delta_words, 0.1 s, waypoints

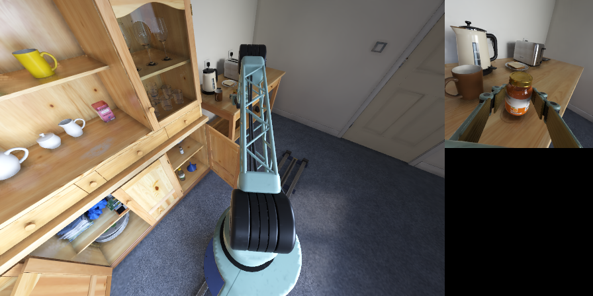R 131 734 1340, -5 34 94, 100 0 6, 70. Camera 1584, 0 74 67, 100 0 0

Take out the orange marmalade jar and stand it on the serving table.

R down 3 tipaway 0 close 10
